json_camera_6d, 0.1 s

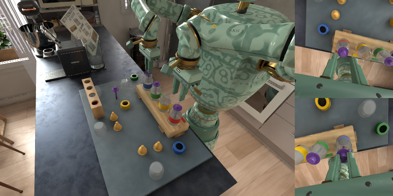R 7 -140 730, -2 72 70, -46 -62 63, 16. L 111 -14 537, -4 72 69, -45 -63 63, 30. Base. Camera 572, 3 -72 -69
{"right": {"position": [0.007, -0.140, 0.730], "rotation": [-0.887, 0.313, -0.341, -0.462, -0.624, 0.630], "gripper": 0.016}, "left": {"position": [0.111, -0.014, 0.537], "rotation": [-0.890, 0.292, -0.349, -0.454, -0.630, 0.630], "gripper": 0.030}, "base": [0.000, 0.000, 0.000]}

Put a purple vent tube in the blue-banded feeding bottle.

{"right": {"position": [0.006, -0.132, 0.737], "rotation": [-0.887, 0.324, -0.330, -0.462, -0.624, 0.630], "gripper": 0.007}, "left": {"position": [0.111, -0.014, 0.537], "rotation": [-0.890, 0.293, -0.349, -0.454, -0.630, 0.631], "gripper": 0.030}, "base": [0.000, 0.000, 0.000]}
